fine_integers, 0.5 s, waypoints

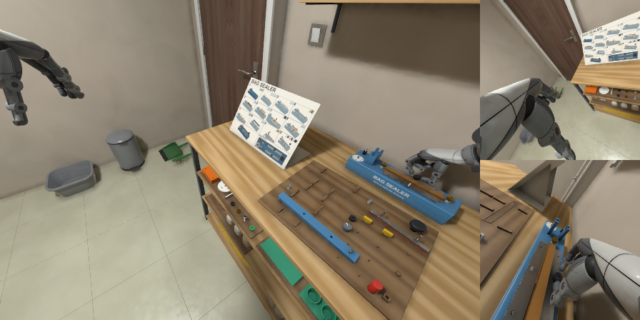R 664 -616 76, 3 0 -100, 89 46 3, 13, tips 16 30 122, 18 71 124, 7 47 80, -11 44 71. L 472 399 413, 0 0 -100, -100 0 0, 104, tips 9 10 133, 25 -112 135, 6 -113 135, -11 -113 131. Base. Camera 138 5 569, 76 5 -65, 6 -100 0
66444,-61595,7635,16272,26590,282,1267,1634,3038,12239,1783,7144,12354,692,4706,8011,-1069,4350,7099,47230,39875,41343,22205,-22197,-37,10370,876,1000,13306,2487,-11244,13485,649,-11259,13531,-1133,-11326,13128,0,0,0

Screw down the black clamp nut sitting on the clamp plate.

66407,-61471,7610,12254,28778,449,1270,1659,3037,12246,1776,7129,12352,618,4714,7998,-1068,4302,7058,47241,39846,41400,22208,-22206,-15,10370,876,1001,13306,2488,-11244,13485,650,-11259,13531,-1132,-11326,13128,-6,-5,-1
